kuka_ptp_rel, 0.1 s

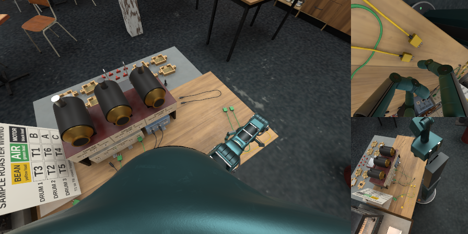R joints 52 33 54 -3 -76 -164, 353 -334 57, -17 44 -88, -33 82 47, 42, tips 0 29 107, 25 15 152, -25 14 152. Torso joints 835. Base. Head -3 60. Camera 96 -4 852, 50 -2 -87, -5 -100 0

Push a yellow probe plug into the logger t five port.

PTP_REL {A1 -0.04, A2 0.12, A3 -0.22, A4 -0.13, A5 0.55, A6 -0.45}
